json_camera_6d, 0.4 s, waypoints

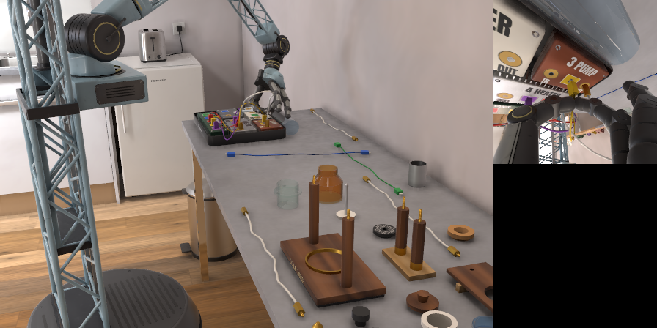R 65 -196 2065, -18 95 -23, 76 -1 -65, 0, tips 0 -11 159, 30 94 176, 0 7 162, -30 95 176. Base. Camera 599, -3 -94 -33
{"arm": {"position": [0.065, -0.196, 2.065], "rotation": [0.627, 0.297, 0.720, 0.757, -0.015, -0.653], "gripper": 0.000, "thumb": [0.000, -0.011, 0.159], "index": [0.030, 0.094, 0.176], "middle": [0.000, 0.007, 0.162], "ring": [-0.030, 0.095, 0.176]}, "base": [0.000, 0.000, 0.000]}

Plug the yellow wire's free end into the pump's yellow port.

{"arm": {"position": [0.065, -0.193, 2.066], "rotation": [0.626, 0.298, 0.720, 0.758, -0.016, -0.652], "gripper": 0.000, "thumb": [0.000, -0.004, 0.154], "index": [0.030, 0.095, 0.175], "middle": [0.000, -0.005, 0.154], "ring": [-0.030, 0.095, 0.176]}, "base": [0.000, 0.000, 0.000]}
